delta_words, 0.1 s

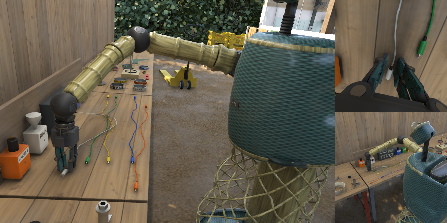R -324 551 782, 0 100 -4, 100 0 -6, 25. Base. Camera 575, 3 37 93, 100 -9 0

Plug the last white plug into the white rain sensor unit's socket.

R down 3 tipaway 0 B500500500
